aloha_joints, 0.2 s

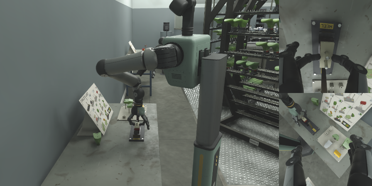R joints 95 77 -96 110 -59 27 141, 498 -285 332, 13 61 -78, 98 -20 1, 126, tips 0 -75 145, 23 74 147, 0 74 147, -23 74 147. L joints 80 16 -121 113 -64 -24 35, 353 72 68, 5 3 -100, 86 50 6, 26, tips 0 24 129, 23 -77 145, 0 -19 130, -23 -78 145. Torso joints 927. Base. Camera -428 1234 773, 52 -79 -32, -84 -54 -1
[1.396, 0.280, -2.111, 1.970, -1.116, -0.426, 0.614, 0.20, 0.000, 0.024, 0.129, 0.023, -0.077, 0.145, 0.000, -0.019, 0.130, -0.023, -0.078, 0.145, 1.654, 1.352, -1.667, 1.916, -1.038, 0.466, 2.463, 1.00, 0.000, -0.075, 0.145, 0.023, 0.074, 0.147, 0.000, 0.074, 0.147, -0.023, 0.074, 0.147, 0.927, 0.000, 0.000, 0.000]

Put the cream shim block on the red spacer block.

[1.392, 0.279, -2.113, 1.965, -1.113, -0.429, 0.610, 0.08, 0.000, 0.018, 0.126, 0.023, -0.077, 0.145, 0.000, -0.012, 0.127, -0.023, -0.078, 0.145, 1.654, 1.351, -1.667, 1.916, -1.038, 0.466, 2.463, 1.00, 0.000, -0.075, 0.145, 0.023, 0.074, 0.147, 0.000, 0.074, 0.147, -0.023, 0.074, 0.147, 0.927, 0.000, 0.000, 0.000]
